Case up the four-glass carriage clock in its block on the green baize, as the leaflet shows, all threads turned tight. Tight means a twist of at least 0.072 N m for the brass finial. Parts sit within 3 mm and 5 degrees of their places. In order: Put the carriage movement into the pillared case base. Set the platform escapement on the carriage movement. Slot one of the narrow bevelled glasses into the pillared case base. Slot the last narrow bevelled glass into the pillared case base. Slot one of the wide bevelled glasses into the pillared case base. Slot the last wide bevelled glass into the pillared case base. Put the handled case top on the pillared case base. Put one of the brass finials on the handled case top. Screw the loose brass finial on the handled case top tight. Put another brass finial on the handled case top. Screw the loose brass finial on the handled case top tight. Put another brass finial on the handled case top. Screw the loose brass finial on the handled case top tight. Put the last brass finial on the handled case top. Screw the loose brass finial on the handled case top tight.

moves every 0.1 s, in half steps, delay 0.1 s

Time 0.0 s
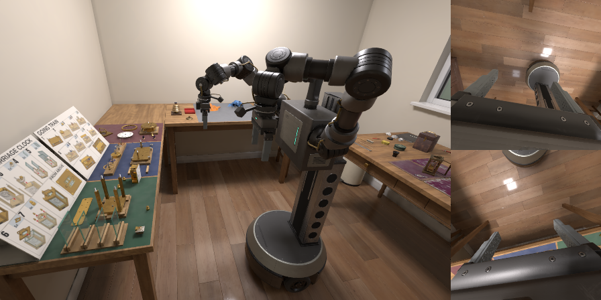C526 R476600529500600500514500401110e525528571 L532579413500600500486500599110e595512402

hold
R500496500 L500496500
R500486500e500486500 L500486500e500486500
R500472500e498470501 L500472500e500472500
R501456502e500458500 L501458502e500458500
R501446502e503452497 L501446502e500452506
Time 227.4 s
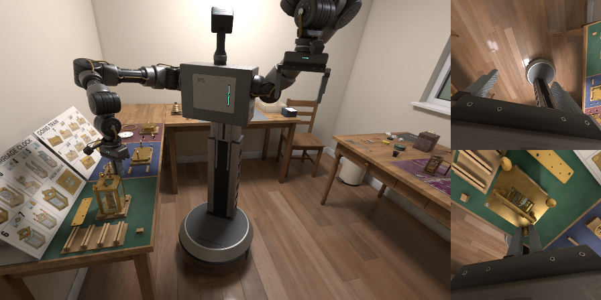C526 R397625437502600500423501564013e362532482 L555534413500600500405500531110e593468464

R500498500503630500500e500496500
R500498500502632499500e500496500
R501498502503630500500 Le497498503
R501500502501630502500e500498500
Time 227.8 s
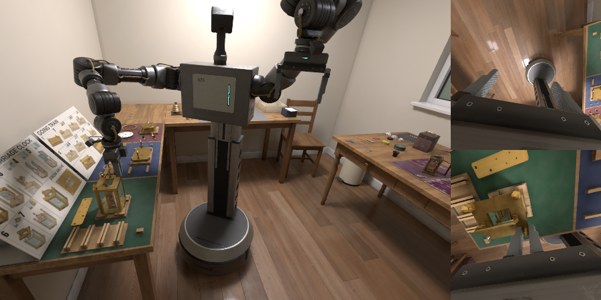C526 R396625437501600500500500600013e362533482 L555534413500600500405500531110e593467464

R500500500503630500500e500496500
R500500500503632500500e500498500
R500500500502632499500e503494500
R500500500501632502500
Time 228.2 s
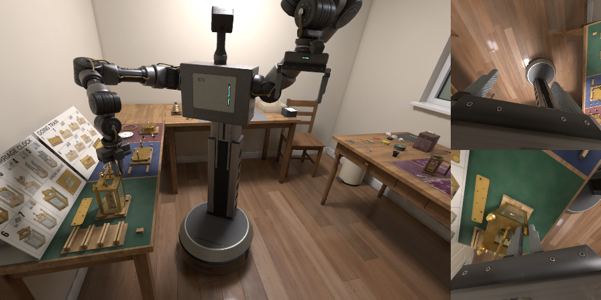C526 R397625437501600501570499571013e362532481 L555534413500600500405500531110e593467464

R500500500501632502500
R500500500502632499500e493518504
R498500501502622499500
R500500500502580499500
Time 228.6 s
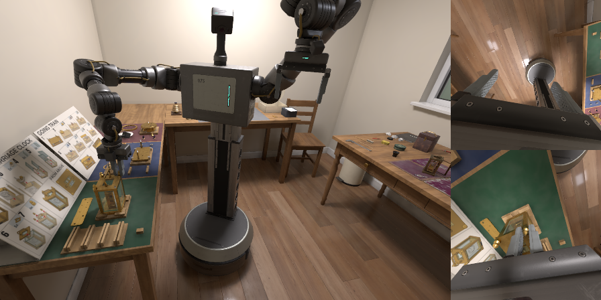C526 R397625437501600500599499489013e362534482 L555534413500600500405500531110e592468465

R500500500500536500510
R500500500500508500506
hold
hold
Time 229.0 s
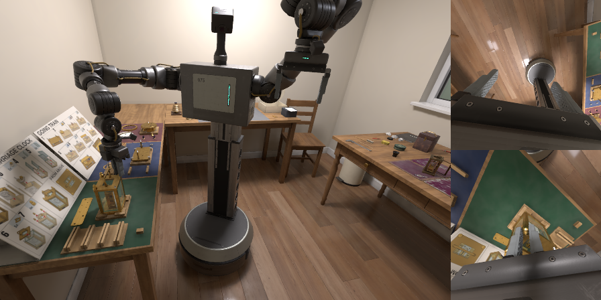C526 R397625437501600500589499455019e361535482 L555534413500600500405500531110e593467464

hold
hold
R500474500e504464502
R500450500e507442505
R500430503500498500500e506432510
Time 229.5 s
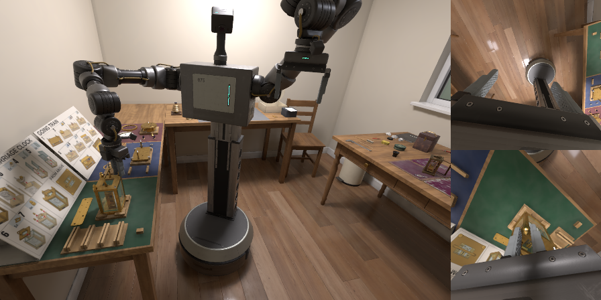C526 R397624437501600501589499455019e361533482 L555534413500600500405500531110e593468464

R499434508500492500500e504436515
R487462524500466500500e491456523
R475496542500436500500e477480532
R465524558500412500500e465500543
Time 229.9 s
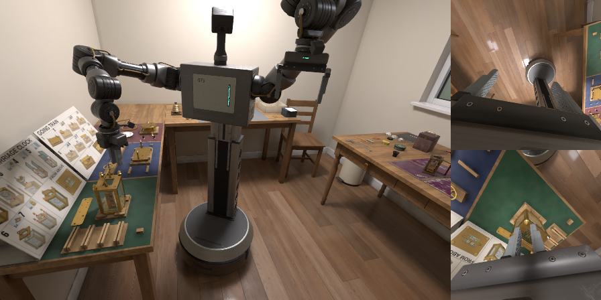C526 R396612439501600500593499464019e362521485 L555534413500600500405500531110e593467464

R464534562498402501500e461514546
R462538566498400501500e458526549
R465540567498400501500e459526551
R466536562500402500500
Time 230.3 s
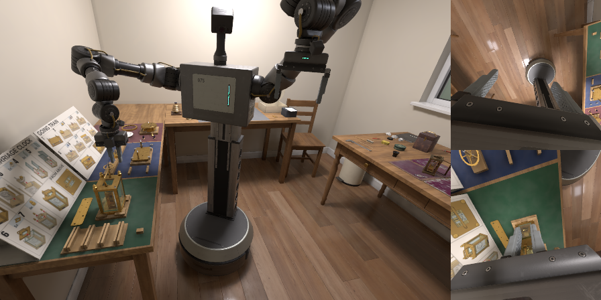C526 R389618451501600500596499526019e354523494 L555534413500600500405500531110e593468464

R468536558501408502500
R472528550500422500500
R477524541500438500500
R486516527500458500500
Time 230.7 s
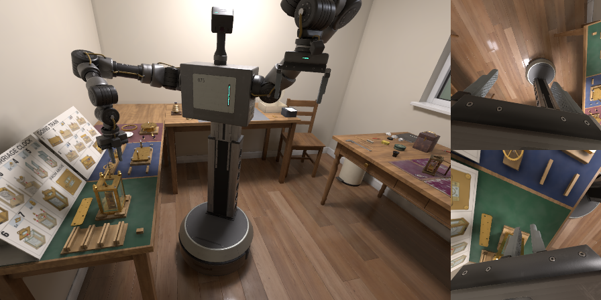C526 R382625463501600500559499581019e347528506 L555534413500600500405500531110e593468464

R491510518500472503500
R496504508
R498502501500496500500
R500500500
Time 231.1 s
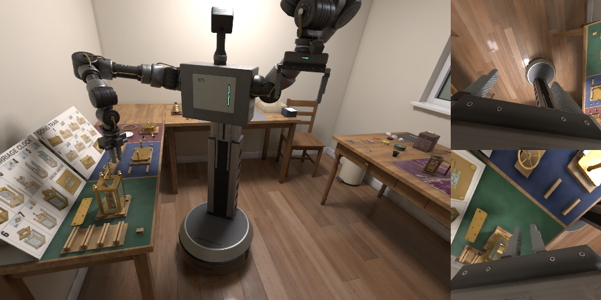C526 R381627467500600500544500590019e346529507 L555534413500600500405500531110e593468464

hold
hold
B500500497
B500500489
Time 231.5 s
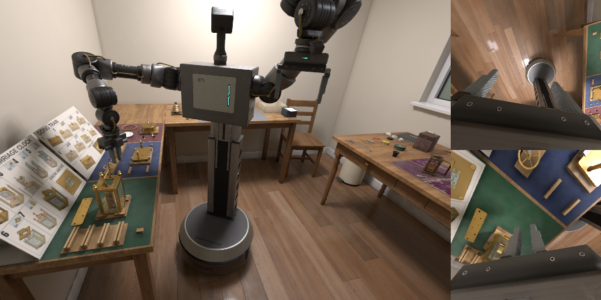C526 R380627467500600500544500590019e345529507 L555534413500600500405500531110e593468464

B500500476
L497500500 B500500463
R495502504 B500500453
L493498501 B500500443
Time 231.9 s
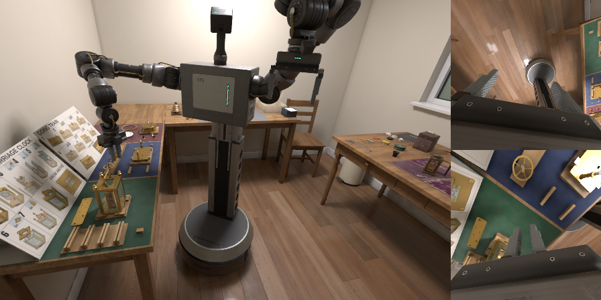C526 R376627474500600500550500587019e344529517 L547534409500600500407500537110e588468459

B500500435
B500500429
B500500425
B500500423
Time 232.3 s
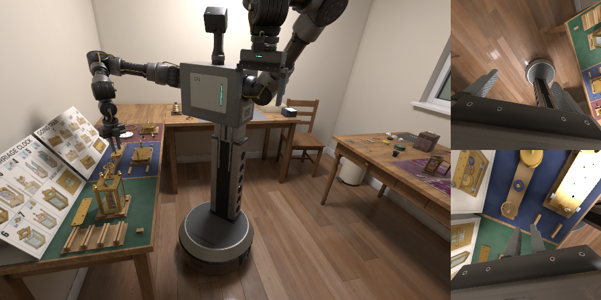C526 R365627499500600500565500576019e342530547 L520534402500600500415500553110e570467443

B500500423
R500500503 B500500426
B500500430
R500498500 B500500437
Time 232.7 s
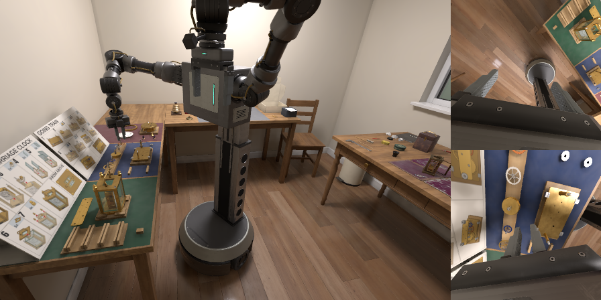C526 R359627531500600500581500559019e347530583 L488534401500600500430500571110e545467430

B500500444
B500500454
B500500465
R500500497 L503500497 B500500478
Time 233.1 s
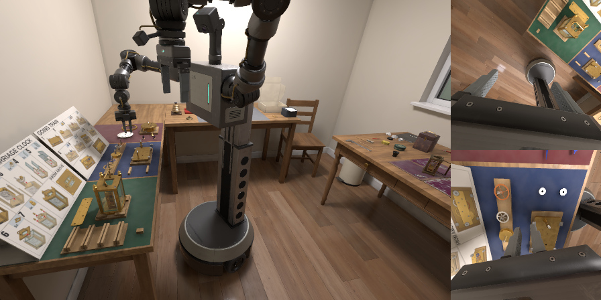C526 R359627554500600500590500544019e356530608 L464534405500600500443500582110e525467423

R502500496 B500500491
L506500498
hold
hold
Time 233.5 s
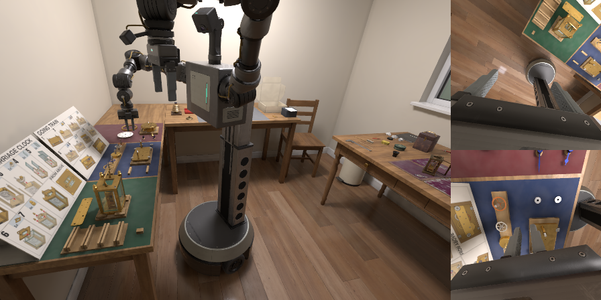C526 R359627560500600500591500541019e359530613 L459534407500600500446500584110e521467422

hold
R498500501
hold
hold
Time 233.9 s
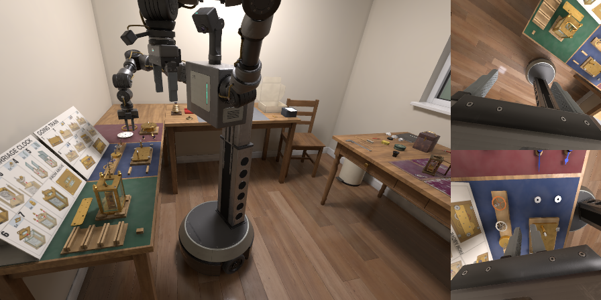C526 R359627560500600500591500541019e358530613 L459534406500600500446500584110e521467422

hold
R507508523500500500511
R511518551
R520528580
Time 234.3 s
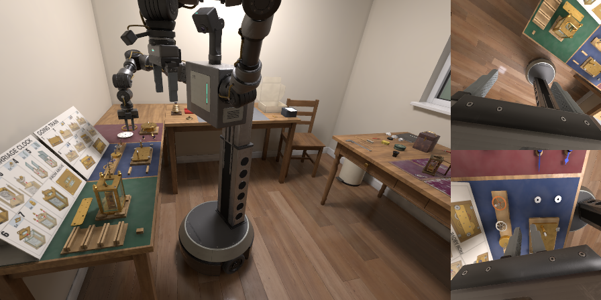C526 R360628562500600500591500541026e359531617 L459534406500600500446500584110e521468422

R523534596e533544595
R526538609
R526538611
R526540611
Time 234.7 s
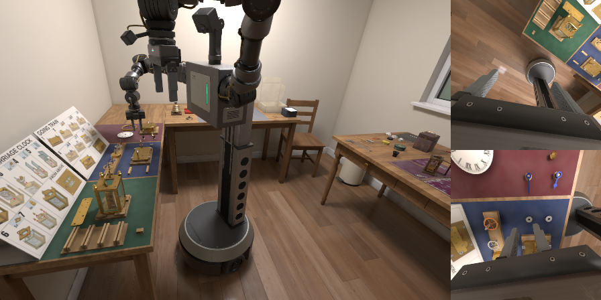C526 R364634578500600500591500541030e365537632 L459534406500600500446500584110e521468422

R528540607
R527542603
R522544594
R518544580
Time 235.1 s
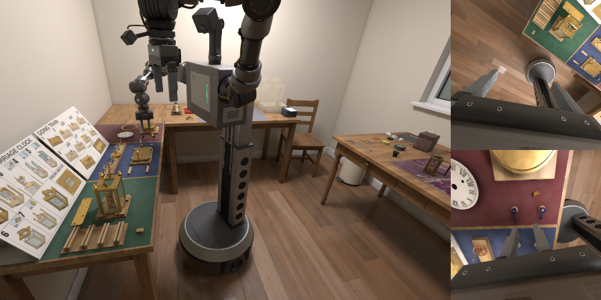C526 R369642599501600500591500541030e379544652 L459534406500600500446500584110e521468422

R515536561
R509526542
R506516526
R503508513
